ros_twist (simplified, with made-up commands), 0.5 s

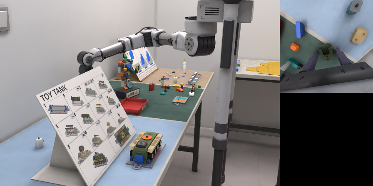R 753 56 22, 0 0 -100, 66 75 0, 60. Base. Camera 5 1373 520, 33 -90 -28, -94 -34 1

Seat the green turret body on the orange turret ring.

twist: {linear: {x: 0.000, y: 0.000, z: -0.009}, angular: {x: 0.00, y: 0.00, z: 0.00}}
gripper: {position: 0.036}
cmd_vel: {linear: {x: 0.000, y: 0.000}, angular: {z: 0.000}}
